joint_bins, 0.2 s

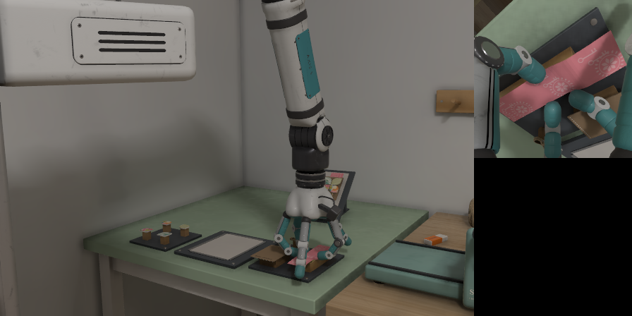R joints -13 74 85 1 21 -94, 578 126 26, 0 0 -100, -28 96 0, 33, tips 0 -25 133, 106 -34 135, 14 20 132, -15 19 133, -106 -34 135. Torso joints 863. Base. Camera -152 -584 404, 60 78 -17, 79 -61 -2

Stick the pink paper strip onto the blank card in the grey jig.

128 123 133 128 128 128 49 128 128 128 127 128 129 127 127 128 129 127 128 129 128 129 128 128 128 128
